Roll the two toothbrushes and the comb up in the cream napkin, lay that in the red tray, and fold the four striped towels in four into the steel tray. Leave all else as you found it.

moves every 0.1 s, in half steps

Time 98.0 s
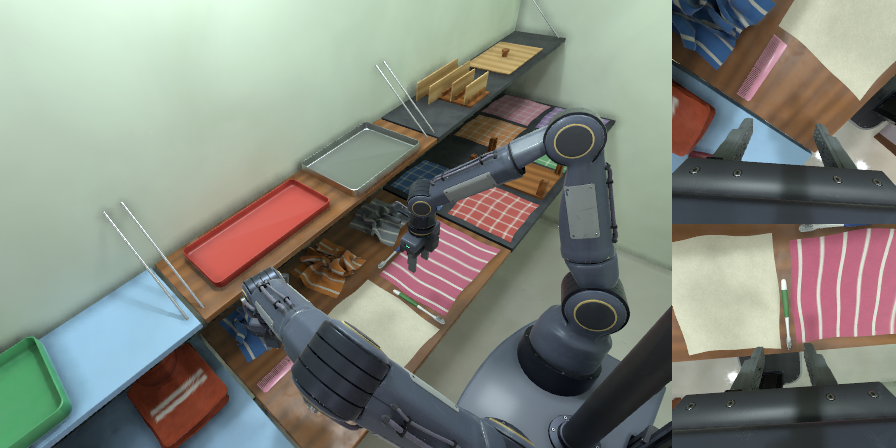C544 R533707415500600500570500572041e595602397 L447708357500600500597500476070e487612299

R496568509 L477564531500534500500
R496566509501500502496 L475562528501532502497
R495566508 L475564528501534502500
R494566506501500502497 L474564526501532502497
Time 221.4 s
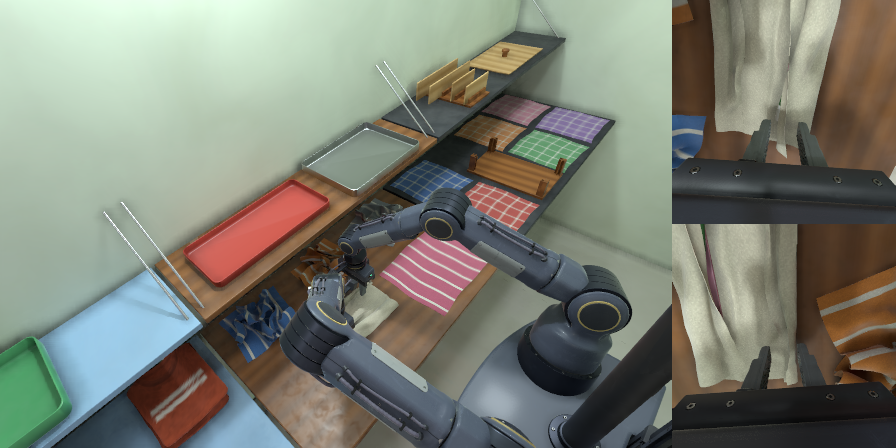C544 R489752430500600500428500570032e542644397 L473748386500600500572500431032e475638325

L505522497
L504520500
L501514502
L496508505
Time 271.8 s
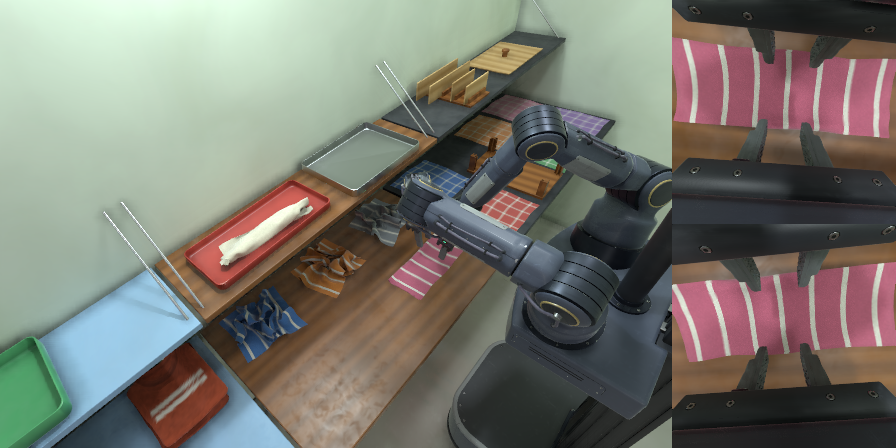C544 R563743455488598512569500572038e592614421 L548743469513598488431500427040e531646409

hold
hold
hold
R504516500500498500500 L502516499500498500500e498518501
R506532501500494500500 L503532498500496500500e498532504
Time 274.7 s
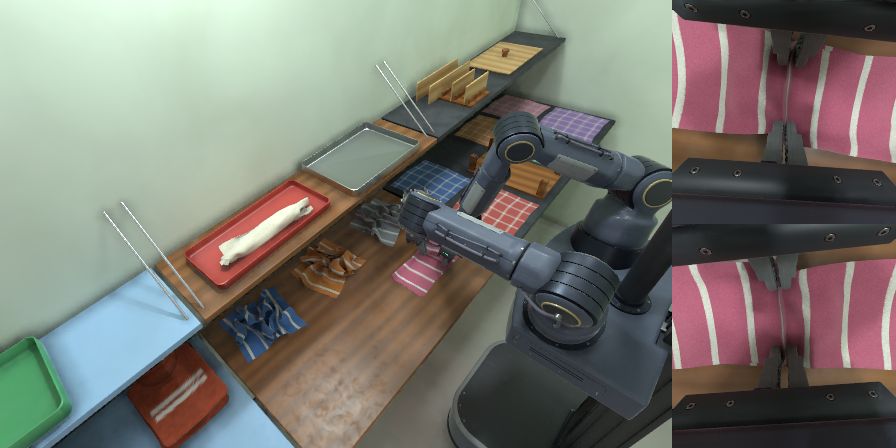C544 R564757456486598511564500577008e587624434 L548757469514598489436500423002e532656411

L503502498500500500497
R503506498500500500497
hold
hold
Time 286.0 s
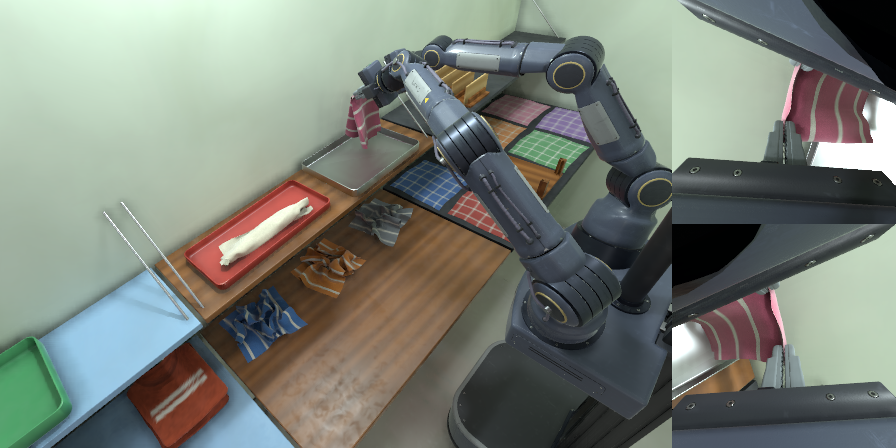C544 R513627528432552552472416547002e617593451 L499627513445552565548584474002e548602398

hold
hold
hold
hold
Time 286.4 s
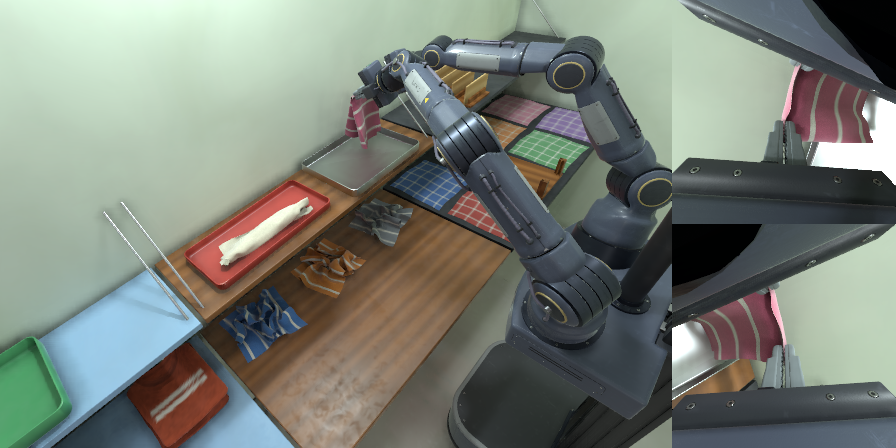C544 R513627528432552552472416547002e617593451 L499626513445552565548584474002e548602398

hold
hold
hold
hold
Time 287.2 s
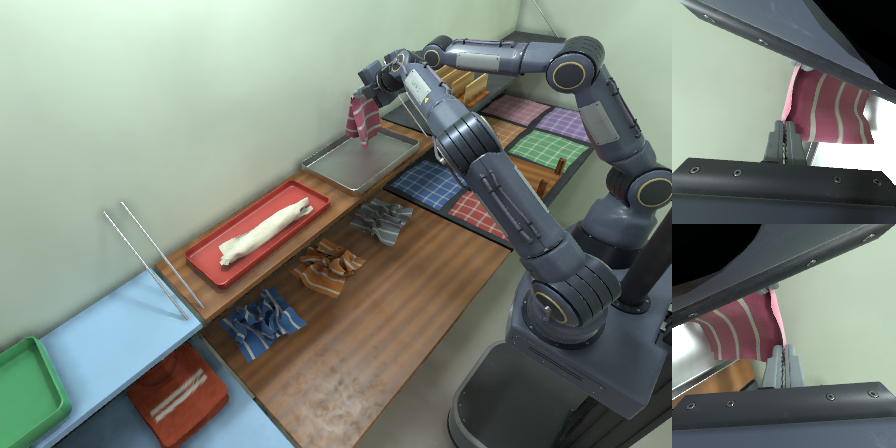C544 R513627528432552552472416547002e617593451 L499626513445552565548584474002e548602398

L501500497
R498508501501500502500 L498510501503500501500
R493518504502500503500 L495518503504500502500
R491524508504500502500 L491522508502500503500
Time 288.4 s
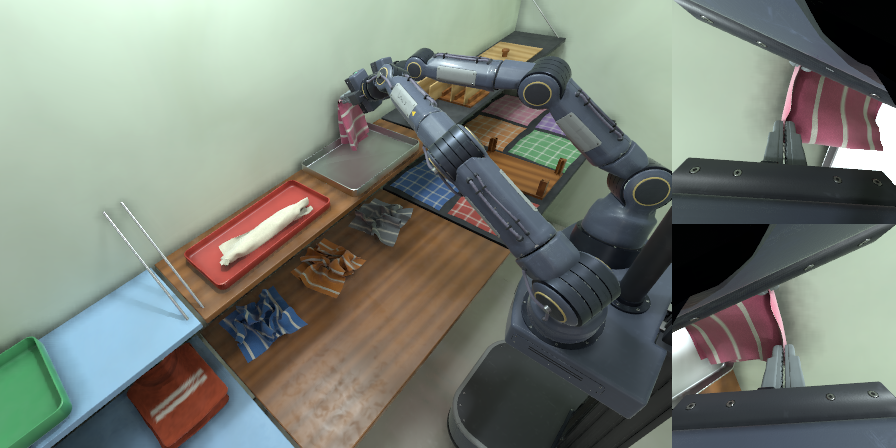C544 R503633538430547555476413544002e607605458 L488633523442547567545587478002e547615409

R508512490 L508510490
R517514482500500500500 L518514479500500500500
R522514479499500498500 L523516476499500498500
R526514477498500497500 L525516475498500497500
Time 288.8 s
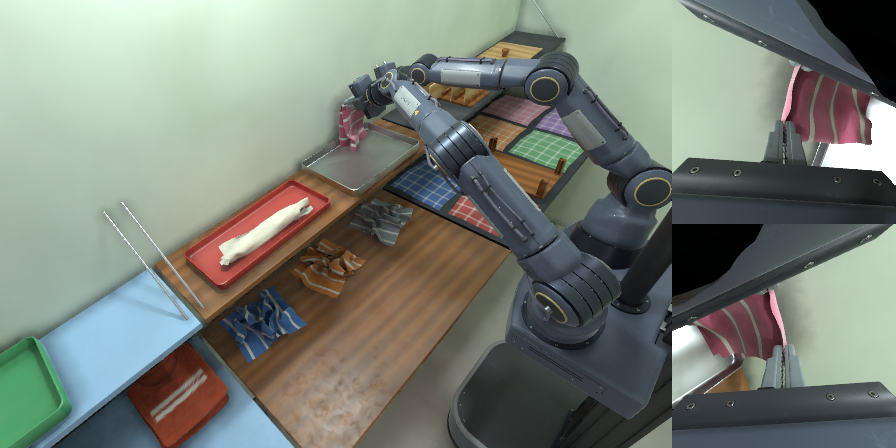C544 R506637535431547554476414544002e609602456 L492637520442547567545586478002e547610405

R527512476497500495500 L527512476495500496500e493484478
R526508474498498497500 L528508473495502496500e494482475
R529506475498498497500 L528506473e500478477
R530506472496500498500 L528508473498500497500e502480477
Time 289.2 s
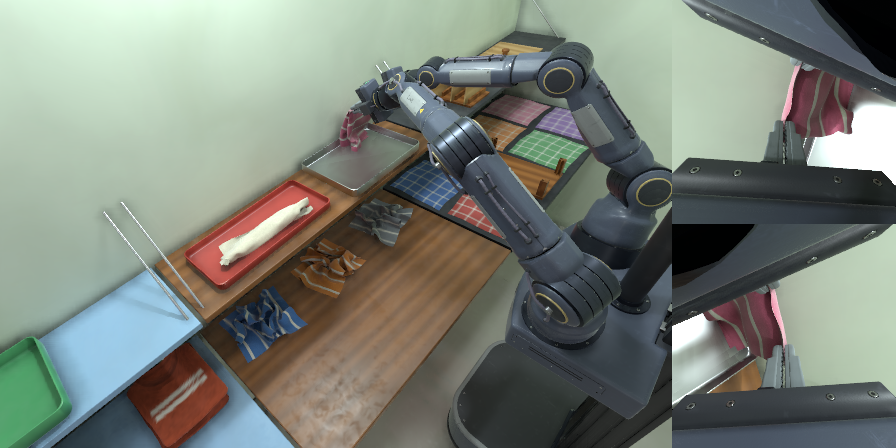C544 R511639530431550553473415546002e613596453 L497639515444550566547585476002e546605400

R531508474495500496500 L531508474497500495500
R530512472497498495500 L530510472495500496500
R528514473497498495500 L528512473495502496500
R528516473495500496500 L530518472495502496500
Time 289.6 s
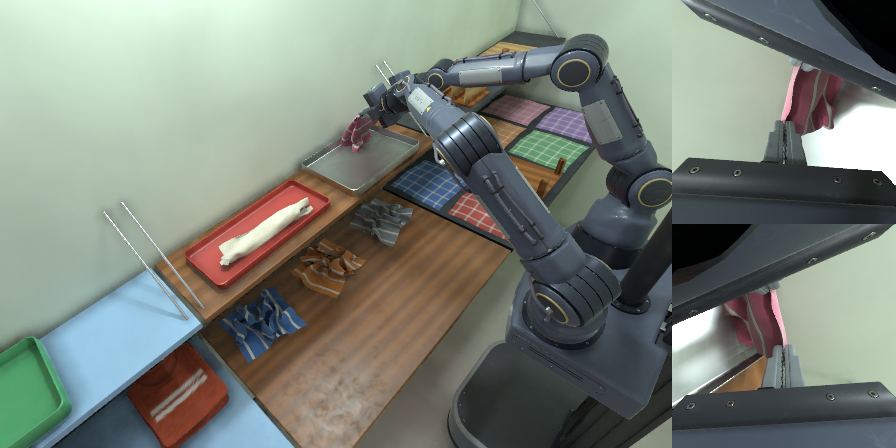C544 R517642525433554551470417548002e618591450 L503642510446554565550582473002e547601395

R528518473495500496500 L528518473495502496500
R529520475495498496500 L528520473495500496500
R527520476497498495500 L527520476497500495500
R518512484498500497500 L518514484498500497500
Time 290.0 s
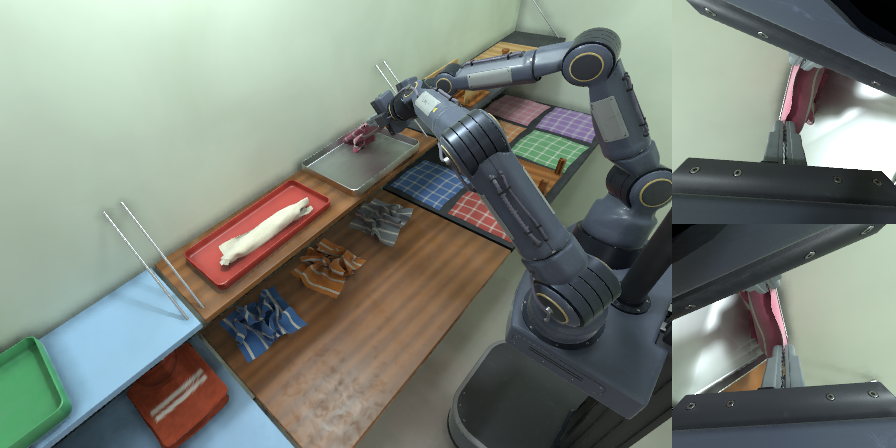C544 R522646520434557549468420550002e622588448 L507645505448557564552580470002e548597391

hold
hold
hold
hold
hold
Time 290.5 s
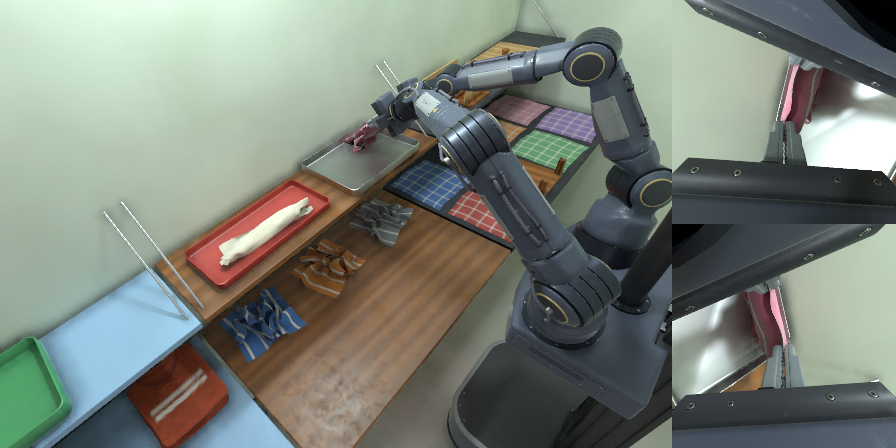C544 R522646520434558549468420551002e622588447 L508646504448558563552580470002e548597391

R504484495 L505482497
R506470494 L506470494
R509466492 L511466491501500502500
R513474490501500502500 L511474488
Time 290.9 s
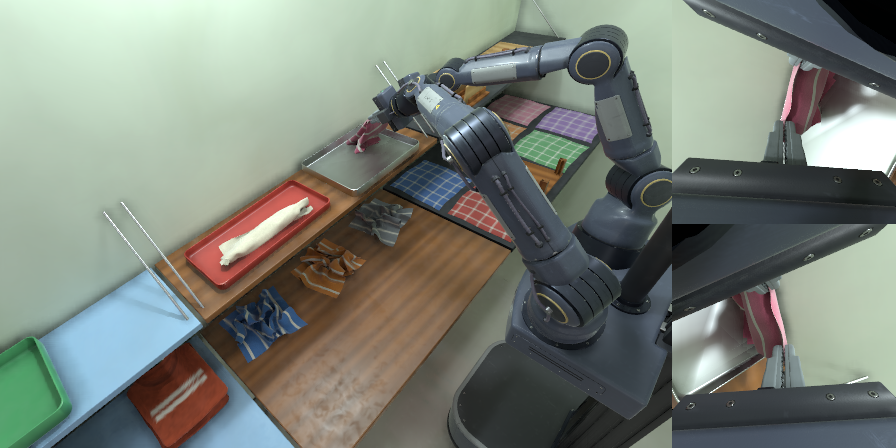C544 R523641519434557549468420550002e624587446 L509641503448557563552580470002e549596389

R513484487 L513482487501500502500
R515490486501500502500 L513490487
R517498485 L517500485
R522506482 L522508482
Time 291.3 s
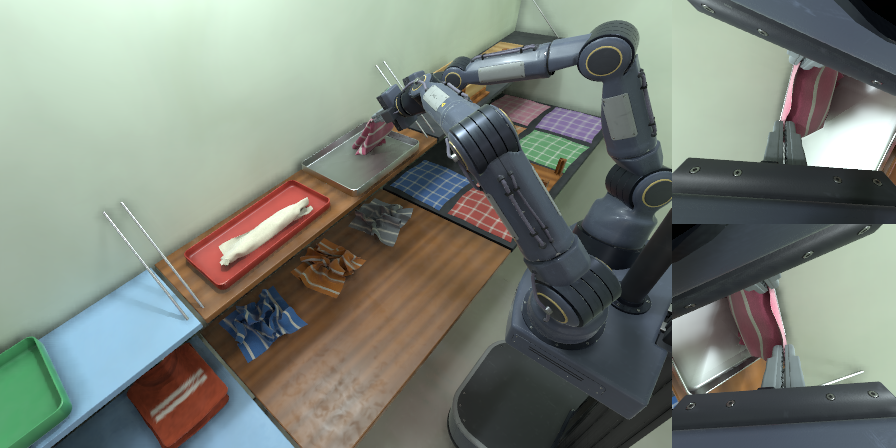C544 R526640516434556549468419550002e627584444 L512641501448557564552580470002e550593387

R522516479 L522514479
R524520478 L524518478
R521522480 L521524480
R520524483499500498500 L520524483
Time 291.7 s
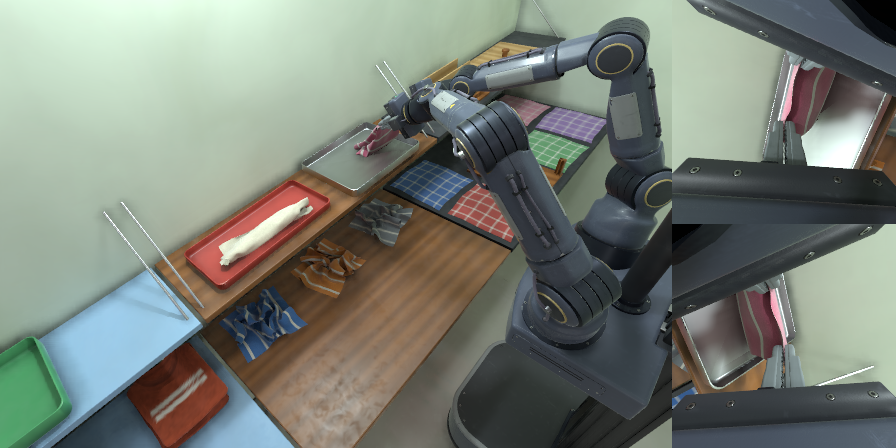C544 R530644512434556549468419550002e629582441 L516644497448557564551581471002e552591384

R515526483 L518526484499500498500
R517528485499500498500 L517528485
R515530486 L515530486
R514530489499500498500 L513530487
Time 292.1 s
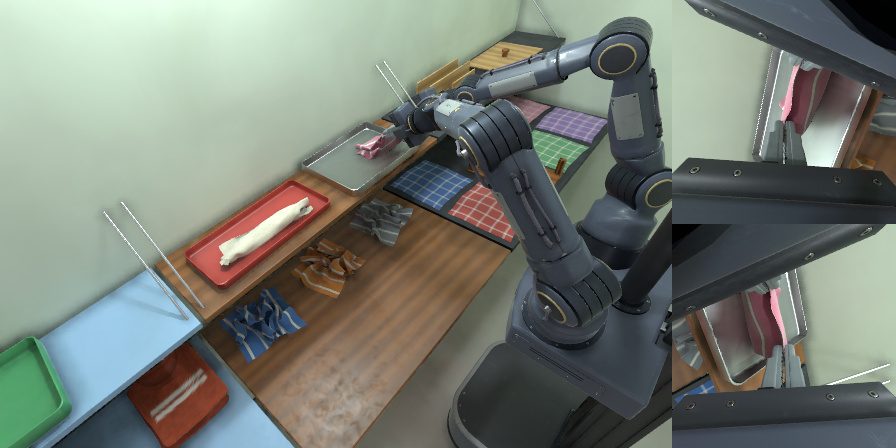C544 R533651509434557549468420551002e630582440 L519651494448557563552580470002e553590383

R509518492 L509518492499500498500
R504506495
hold
L501500497
hold
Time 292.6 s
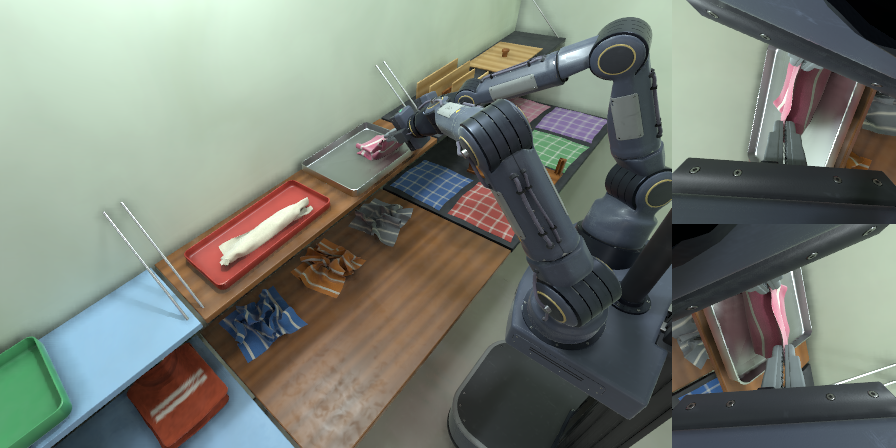C544 R534653509434558548467420551002e629582440 L520653493449558563553579470002e553590383

hold
hold
R502500499 L502500499
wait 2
R502498499
L502498499
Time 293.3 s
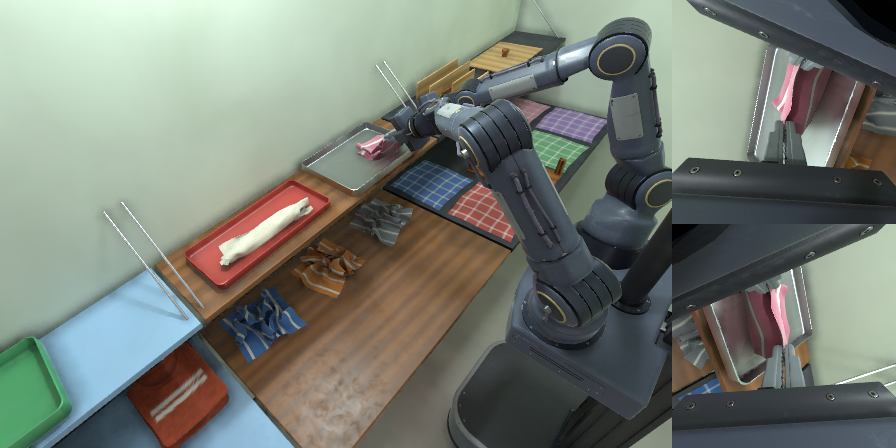C544 R534653509434558548467420551002e629582440 L519653493449558563553579470002e553590383

R506502494 L504504495
R511512488499500498500 L511512488497502499500
R515520483495498496500 L517518485496502498500
R515522486495498496500 L515520486495500496500e491504496
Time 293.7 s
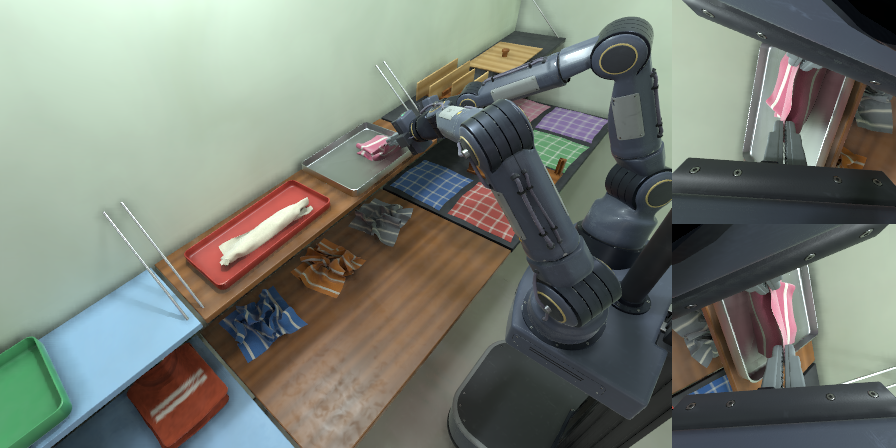C544 R536656506435560547465422552002e630582440 L521656491450560563553578468002e553589383

R513524490495500496500 L511524488494500494500
R507524493495500496500 L506524491494502494500
R504524495492498491500 L504524495493502493500
R502524499489496486500e492510524 L502526499490504487500
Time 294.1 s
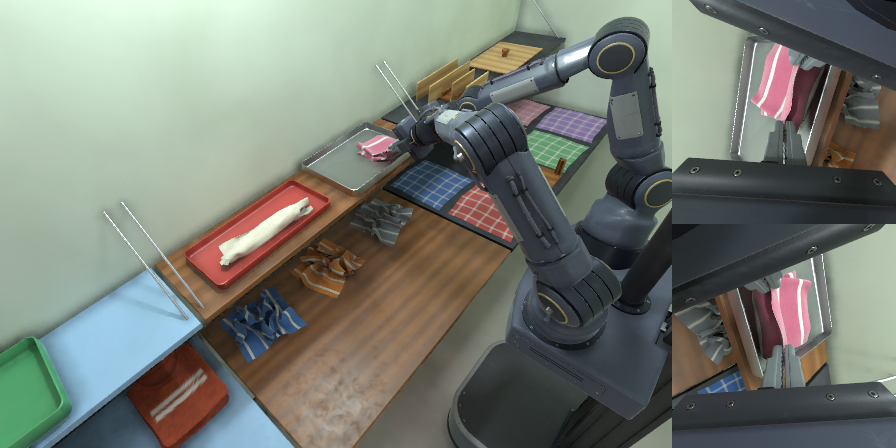C544 R537661505438565543461426555002e629582442 L522661490453565560557574464002e551591383

R498524504485496483500e488512529 L498526504485504483500
R495526503482496483500 L494526506484504482500
R493524507485496483500 L493524507485504483500
R493522507486496485500 L493524507486504485500
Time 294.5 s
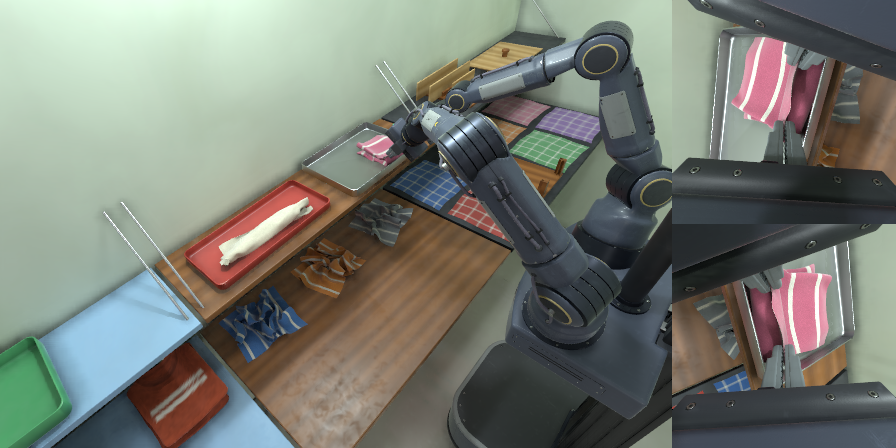C544 R535667507445576534452438561002e627585448 L521667492464576553564562454002e546596386

R491522508486496485500 L491522508486504485500
R490522511486496485500 L489522509486504485500
R492516510489496490500 L491516508491502489500
hold
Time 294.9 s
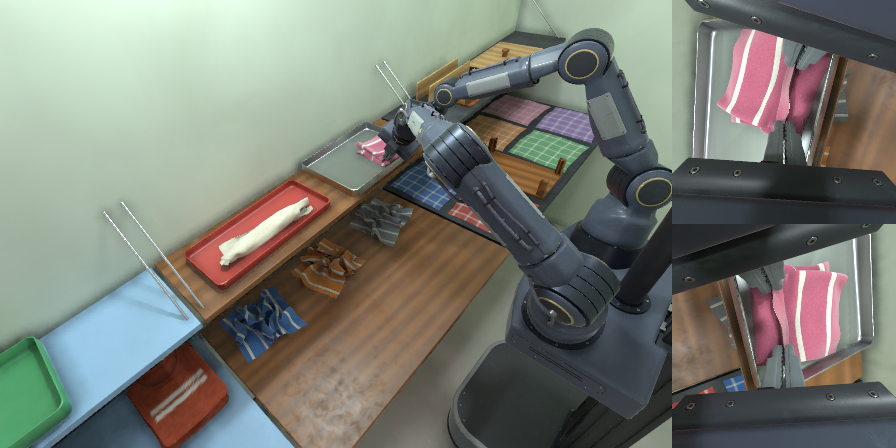C544 R533671509451583526445448565002e622590454 L519671494472583548568552448002e541602389

R502502499499500498500 L501502497499500498500
hold
hold
hold
hold
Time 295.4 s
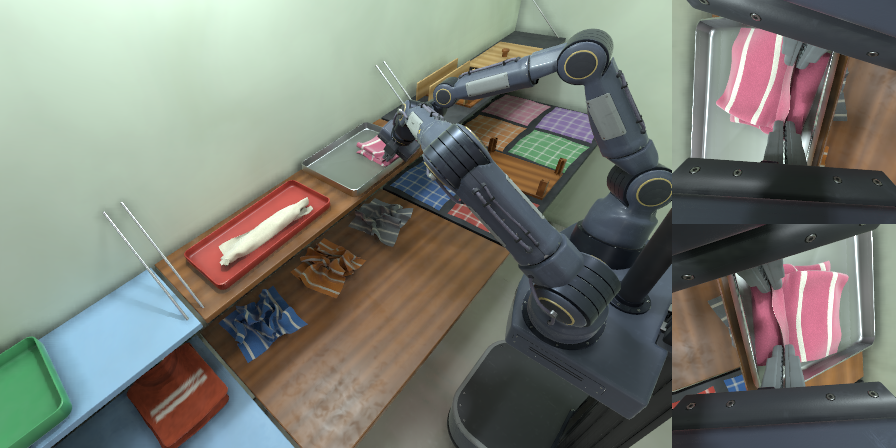C544 R533671509451583526445448565002e622590454 L519671494472583548568552448002e541603390

R500496500500500500510 L498496501498500501510
R498494504500500500518 L495494503498500501518
R496492505 L496492505
R497492502 L498492504
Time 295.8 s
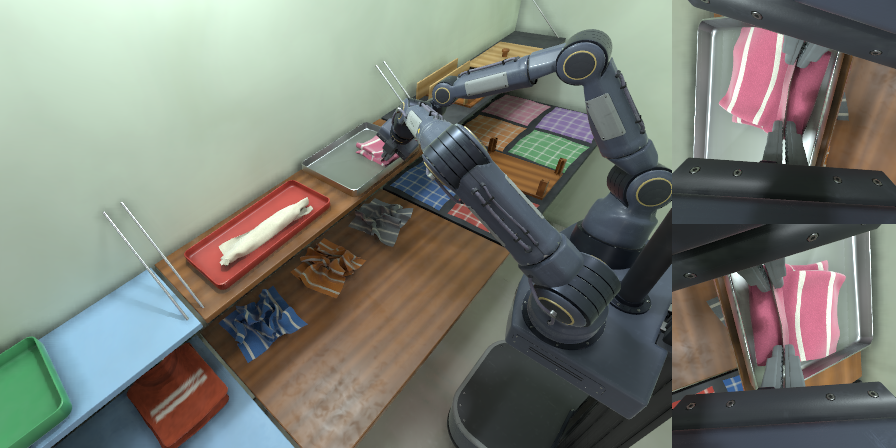C544 R532670510451584526445448565002e622591454 L518670494472584547568552448010e541603390

R498492501 L500492500
hold
R502498499
hold
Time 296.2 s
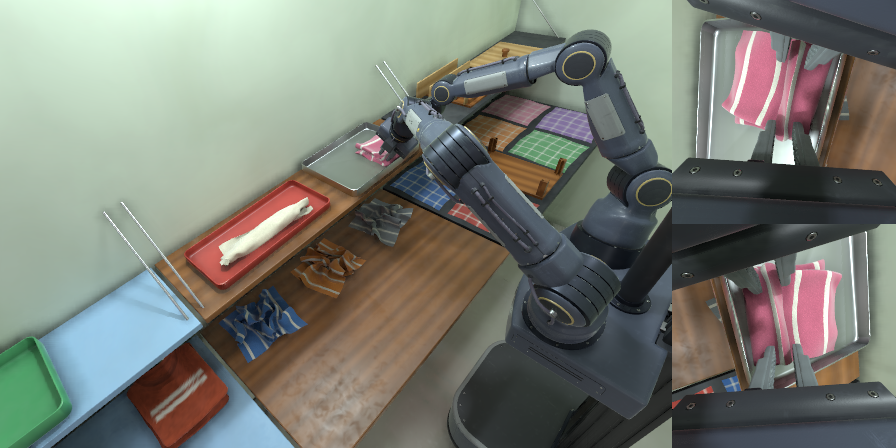C544 R532669510451584526445448565020e621591454 L518669495472584547568552448020e541603390

hold
hold
R503494498 L502496499
R502490496 L503492498
R504486495 L505486497
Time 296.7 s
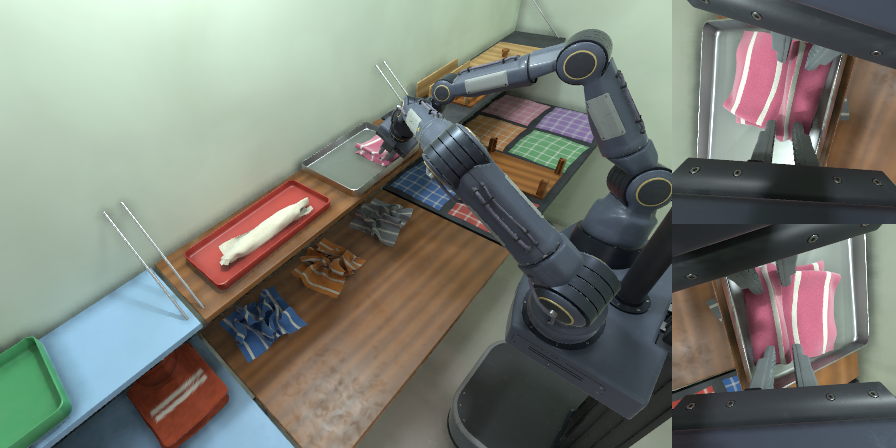C544 R532668510451583526445448565020e622590454 L518668495472584547568552448020e541603390

R506484494 L506484494500500500503
R508484495 L507482493500500500503
R507482493500500500503 L509480492
R509478492 L509478492
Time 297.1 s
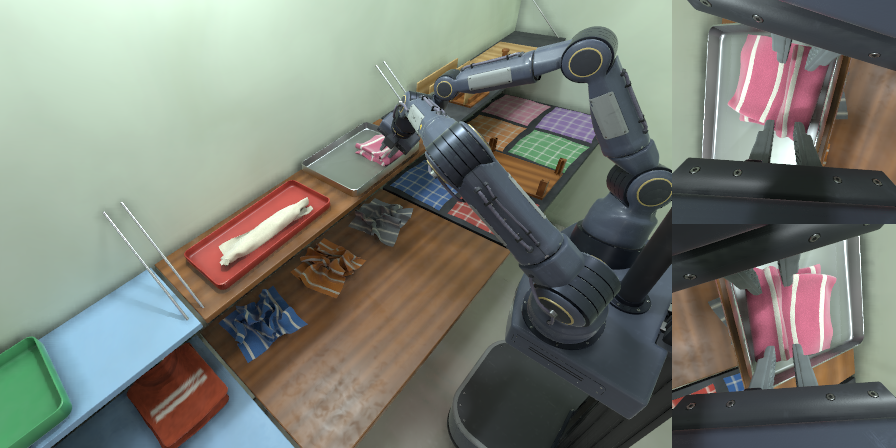C544 R533665509451583526445448565020e624589453 L519665493472584547568552448023e542601389

R512474493500500500504 L510476489
R514470492 L511472488
R515468490 L512466485501500502503
R517466489 L511466484
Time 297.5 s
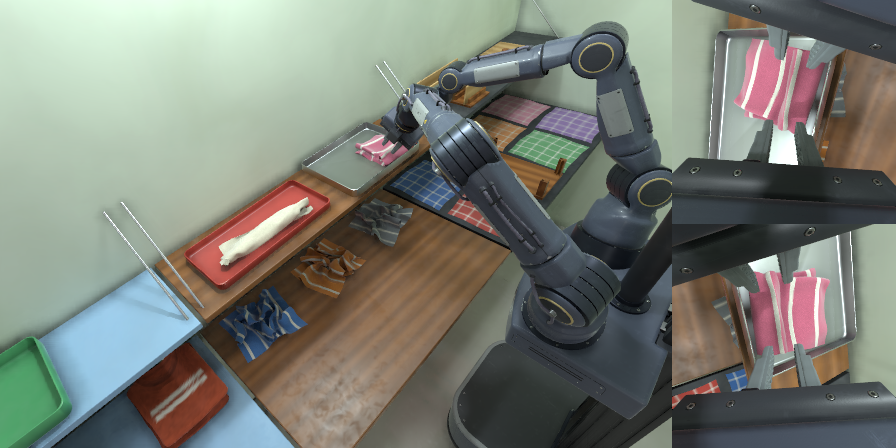C544 R535660507451583526445448565024e627586451 L520660491472584547568552448026e543599386

R520464490500500500503 L512464481
R522462486501500497500 L513462480499500498500
R523462488 L514460477497500499503
R526460489500500496500 L512460474496500500500
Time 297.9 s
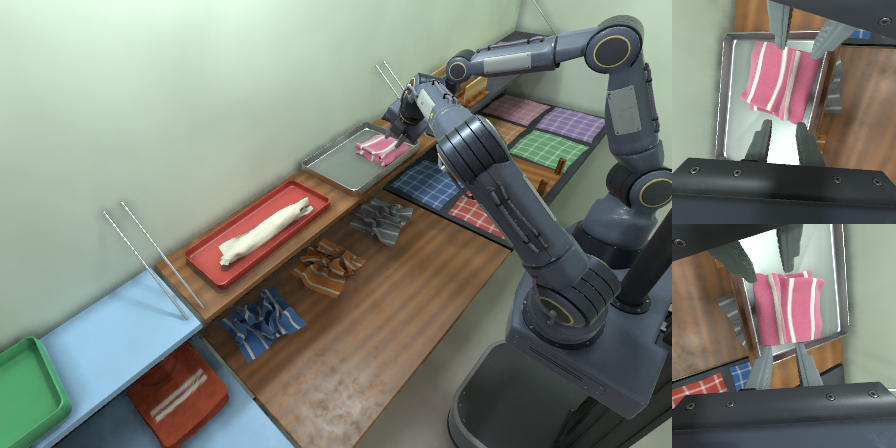C544 R540652505452584526444448565027e632583449 L523651487472584546568552447029e545595382

R530460491500500496503 L514460473496500500500
R532456491501500494500 L511458469494500499500
R532458491 L511458469494500499500
R522472493501500497500 L508472479
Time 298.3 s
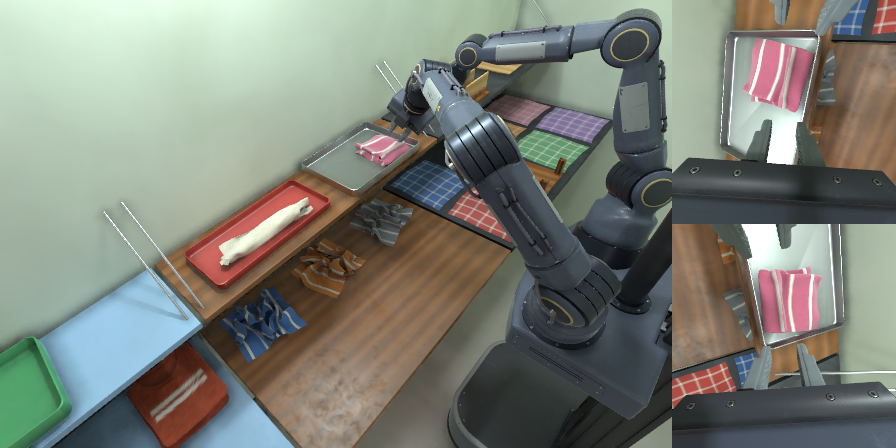C544 R546643503455585526443450565030e638580447 L525643481472586543568550446029e547592378

hold
hold
hold
R484508512504500495492e464514499 L488508519504502495494
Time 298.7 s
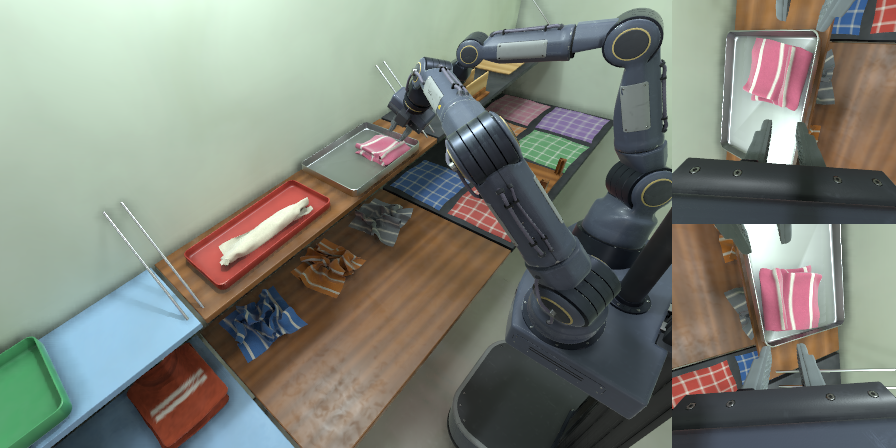C544 R546643504456586526442450565030e638580447 L525643481472586543568549446029e547591377

R465516527505500490485e435528505 L477518538508502490486
R452526537508498486500e422538511 L465528550510500486500
R455528538509500487478 L467528549510500486480
R461526532510500489500 L472526546510502486500
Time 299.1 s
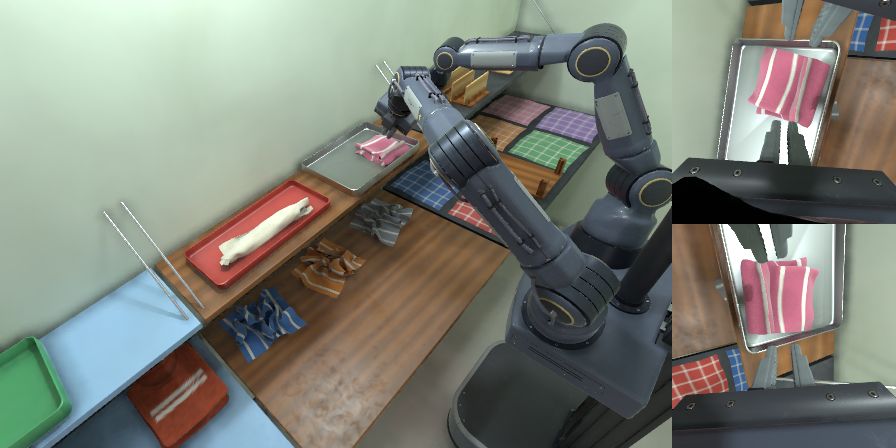C544 R537649511464588531438453562009e625587449 L518649491481585549572546448008e542598384

R462526531510500489483 L475526544510502486492
R462530531509500487500 L474528542512500485500
R464532529507500489500 L473530540510500486500
R461536529506500491500 L472534541511500488500
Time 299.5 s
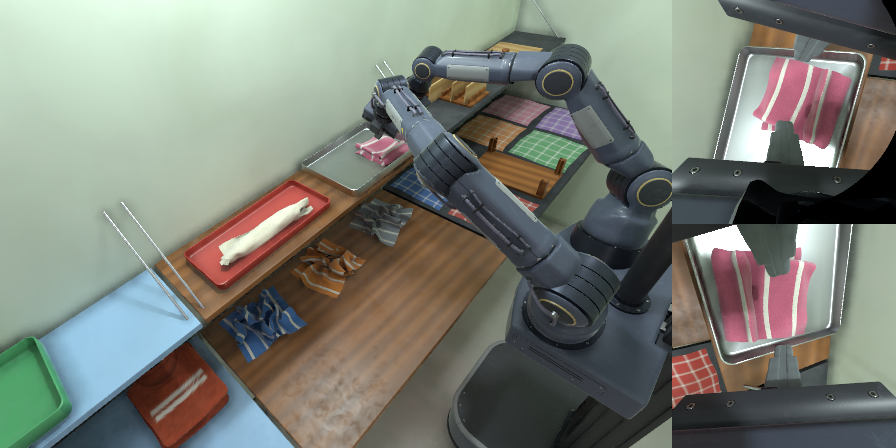C544 R529655518471589535434455560000e612597452 L512655501490583555576542451000e537607391

R462536531507500496500 L474536542511500491500
R464540529507500496500 L475538539511500491500
R467540526505500497500 L476538536509500492500
R472540520505500497500 L479538530509500492500
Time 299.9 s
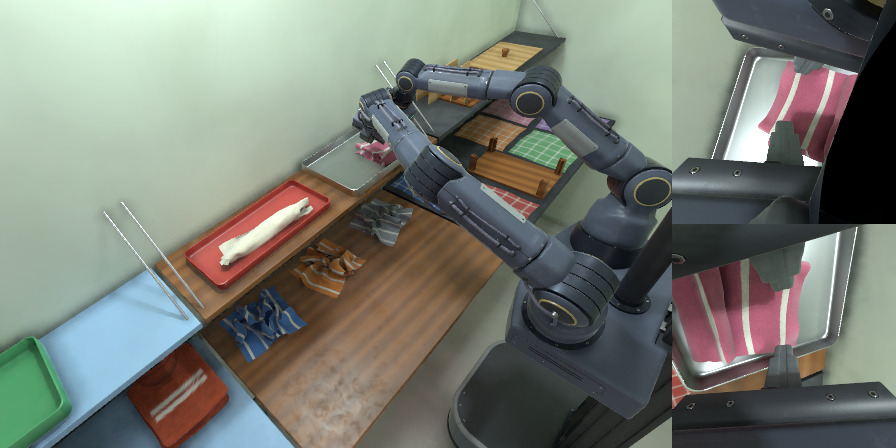C544 R521664524475589539432455558000e603609457 L507663509495579561579540454000e534617397

R480536517505500497500 L486534523509500492500
R489528509 L493528511507500496500
R496524505 L496524505
R500522500 L501522502
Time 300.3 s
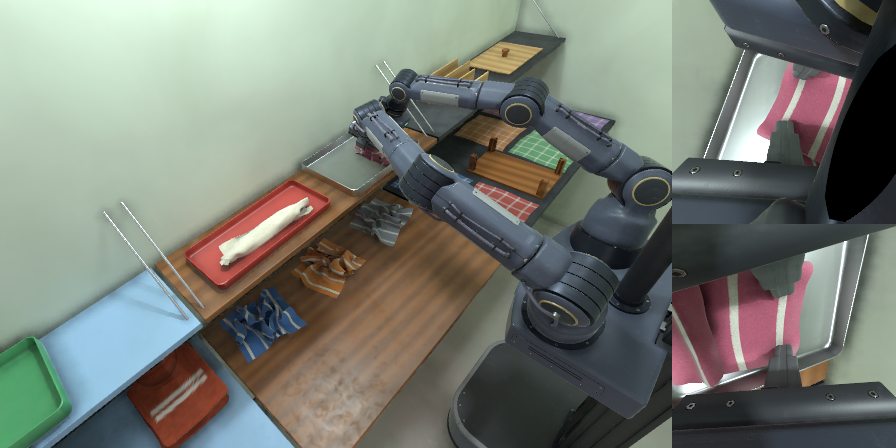C544 R518670526476588540431455557000e599616459 L505670512498577563580539455000e532623400

R501520502 L500518500
R500516500 L500516500e493520504
R502514499 L500514500
L502510499
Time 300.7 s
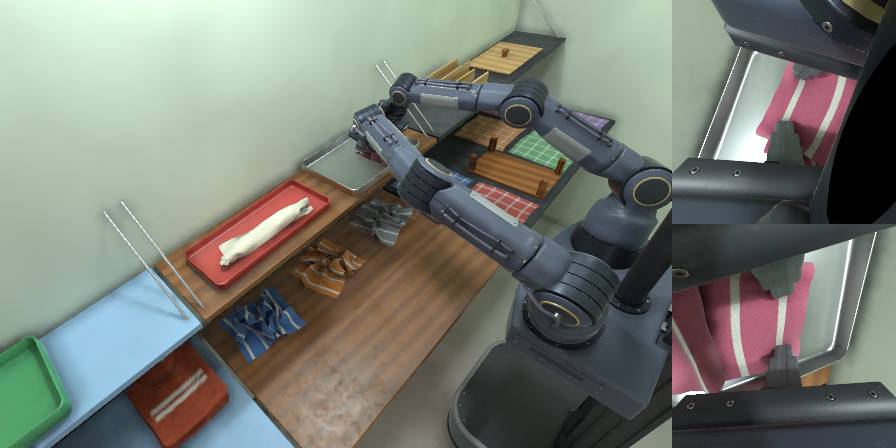C544 R518672526475588541432454557000e598617459 L505672512498577564580540455000e531626400

hold
R503514501
hold
R503512501
R500508500500500500500 L498506501500500500500
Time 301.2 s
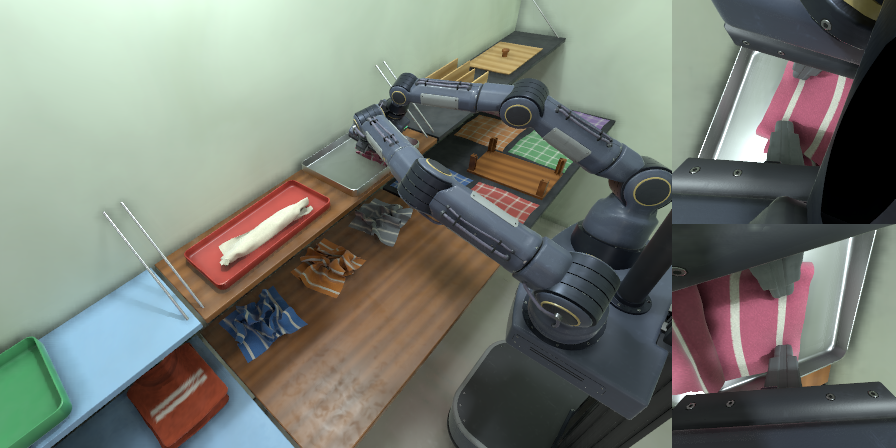C544 R518672526475588541432454557000e598617459 L505672512498577564580540455000e531626400

R497504502503500501500 L495502503501498502500
R493504507504498502500 L493502507502496503500
R489504509505498504500 L489502509503496505500
R490504511506500506500 L487502510504496507500
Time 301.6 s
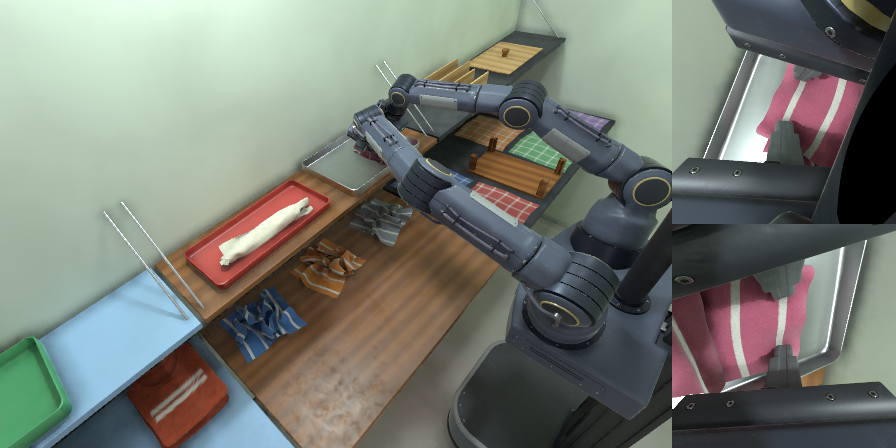C544 R516672528472586543432451555000e598618459 L503672514495575566580543458000e531626400

R490504511506500506500 L487502510504496507500
R490504511505498504500 L487502510504496507500
R489504512505498504500 L487502510503496505500
R489504512504498507500 L487502510503496505500
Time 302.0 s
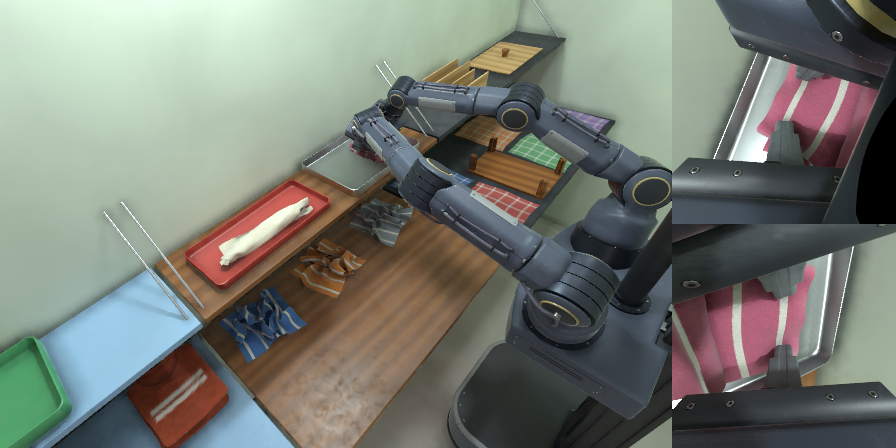C544 R513672530469583546434446552000e597619460 L500672516490573568580547462000e531627401

R489504512504500507500 L487502510504496507500
R489504512506500506500 L487502510504494507500
R487504510506500506500 L487502510504496507500
R487504510506498506500 L486502511503496505500
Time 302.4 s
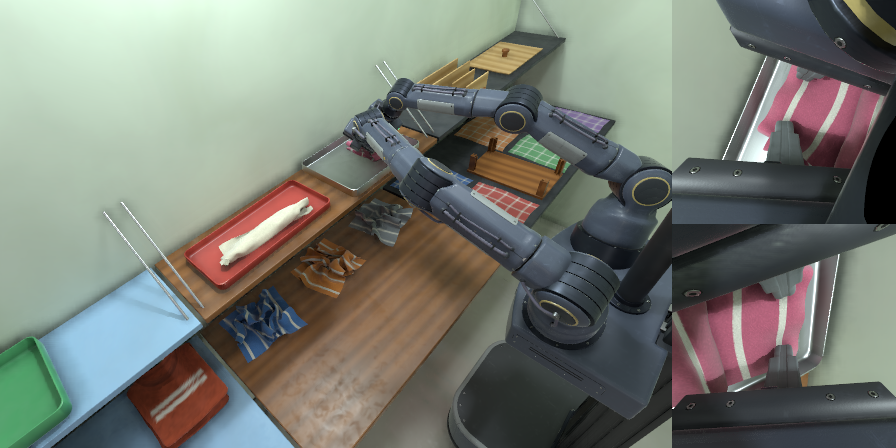C544 R510671533465580549436441550000e597621460 L497671518485570570578552466000e532628403

R489504509505498504500 L487502510505496504500
R494504506 L494502506
R499504503501500502500 L498502501501498502500
hold
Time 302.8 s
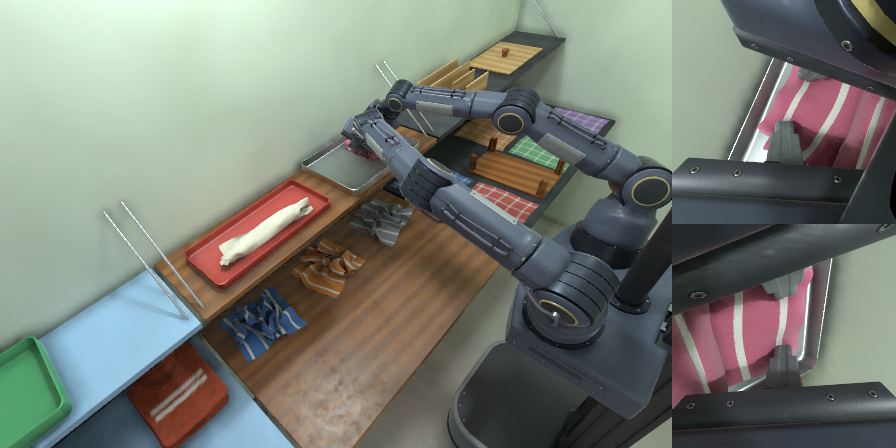C544 R509671534463578550437439548000e596622461 L495671520483568571578553468000e533629404

hold
R505492497500500500510 L503490498498500501510
R507480496500500500509 L504480495498500501509
R508470495 L507470493
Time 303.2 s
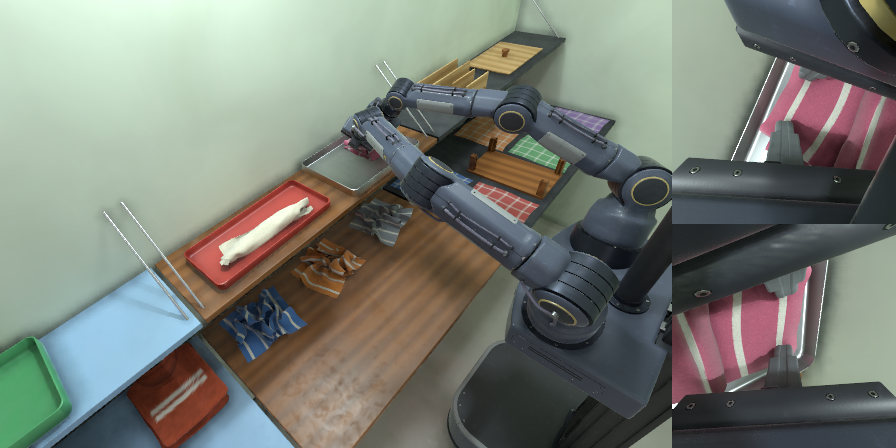C544 R509669534463578550437439548000e597621460 L495669519483569571578553468000e533628404

R513466490499500498521 L511466488500500500521
R521464480492500495500 L518460479493504497500
R527460471486502492526 L526462470485508495526
R536462463483502492500 L535464462482510495500
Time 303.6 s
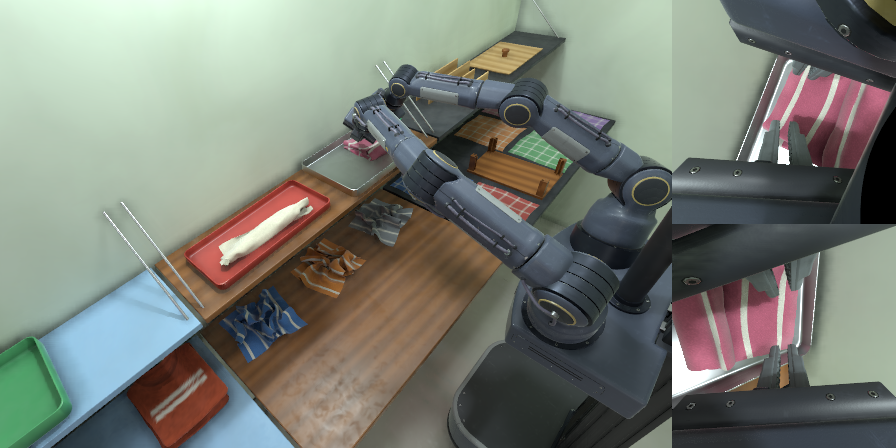C544 R513662530466582545436444552016e599617460 L499662515486573567578549462018e534623402

R543474459483502492530 L539472457482508495529
R543484459483502492500 L538482455482508495500
R538494462485502491506 L537494461484508493505
R534502464486502490500 L534504464486508492500
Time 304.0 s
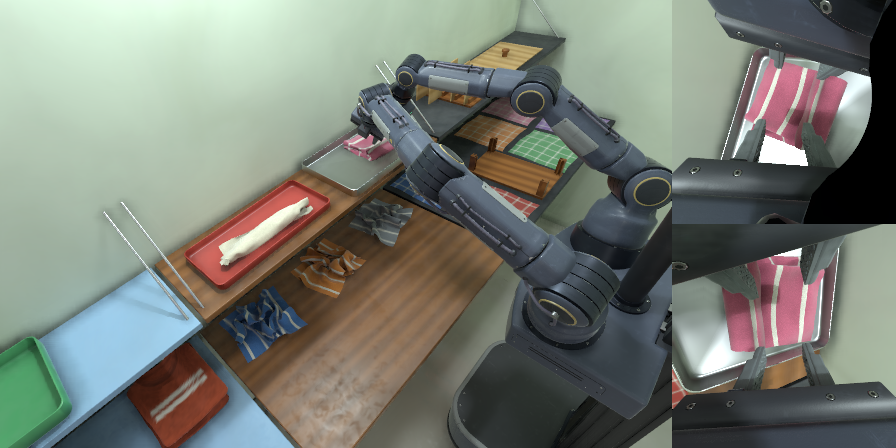C544 R520659522471588537434453558044e603609458 L506659507492580559578542453044e535617398

R532504468489502490500e506486487 L530506469489506493500
R521502477 L521502480
hold
hold
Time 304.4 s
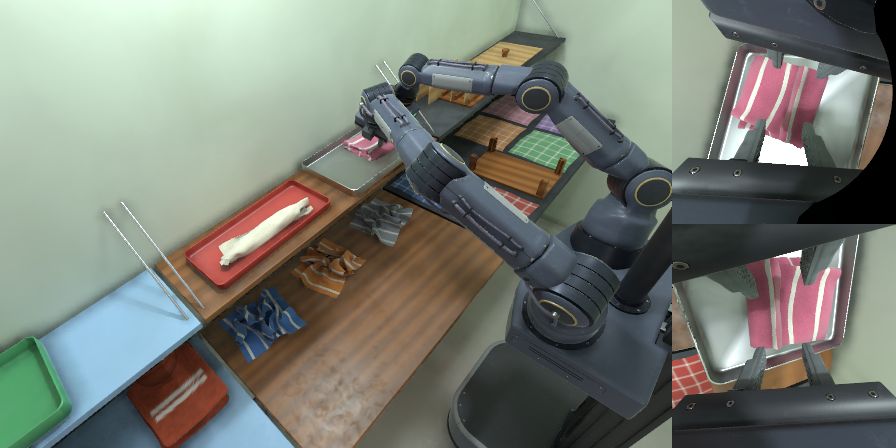C544 R524660518475591533432459561044e605606455 L509660503496583555578537449044e534615395

hold
hold
L503498498
R502506499497500499497 L503506498497500499497
R501518497493500500500 L501518497494502499500
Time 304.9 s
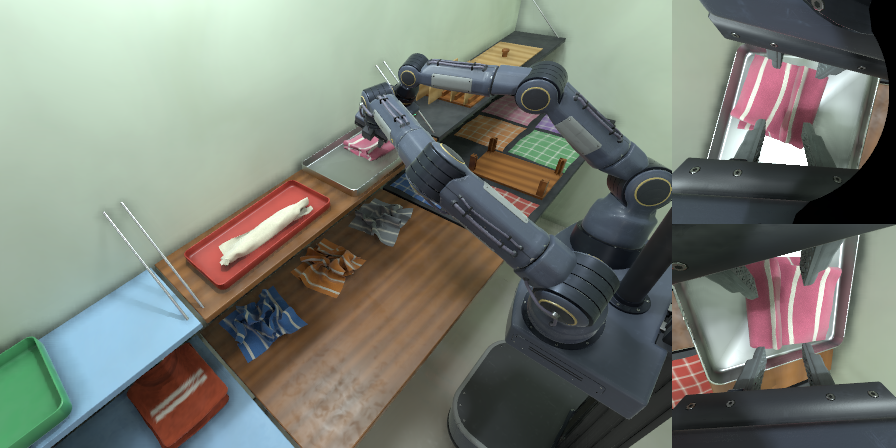C544 R523660518475591533432460561044e604606456 L509660503496584555578537449044e534615396

R499528498490500499500 L499528498493504500500
R499528498488500500500 L497528499493504500495
R499524498491500501496 L500522500493502500496
R500520500496500500500 L500520500
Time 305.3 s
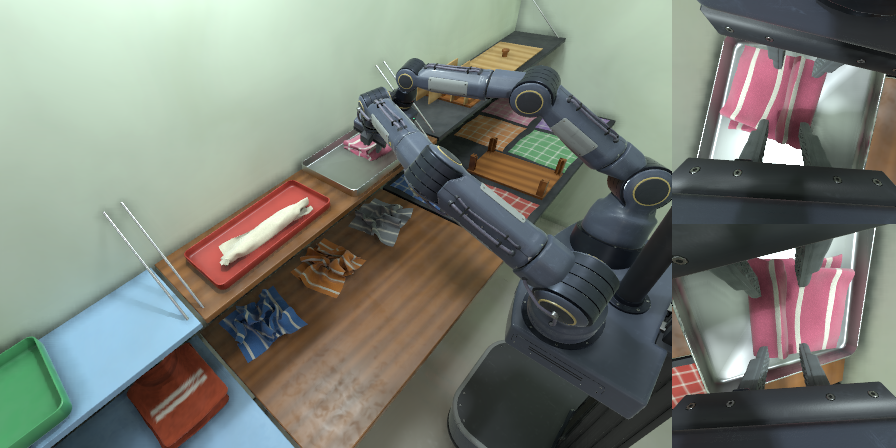C544 R523665518475593526432464564037e603610459 L509665503498586551577534446037e534618399

R500518500 L500516500497500499500
R500516500499500498500 L499516498499500498500
R500516500499500498497 L500514500499500498497
R500512500 L500512500
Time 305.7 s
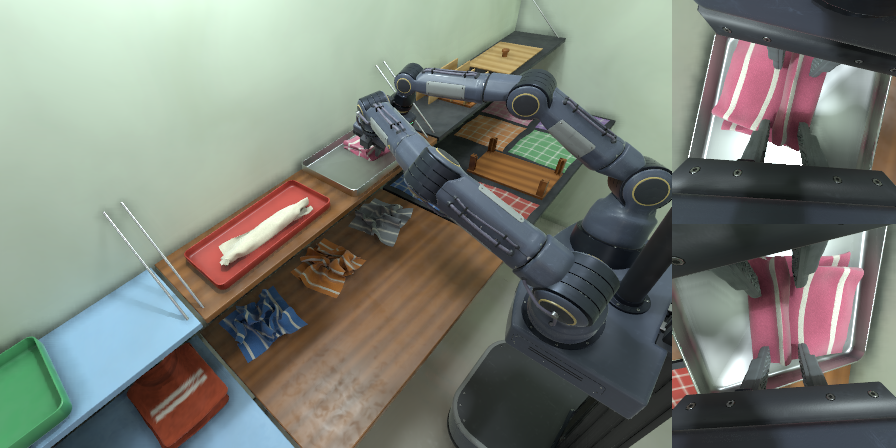C544 R522670518476594525432465564034e602612460 L508670504499587549577532445034e534620400

R501508502 L500508500
hold
hold
R503500498
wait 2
